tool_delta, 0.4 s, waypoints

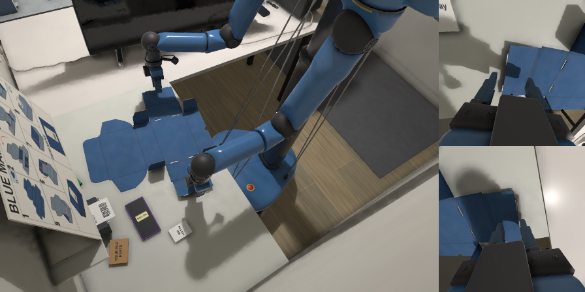R -162 1033 911, 5 99 -14, -37 15 92, 35. L 27 1033 449, -6 99 14, -37 -15 92, 62. Base. Camera 1877, 9 85 52, 99 -11 0

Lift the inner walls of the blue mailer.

R501512512526499500500 L501487513473500500475 B500500500
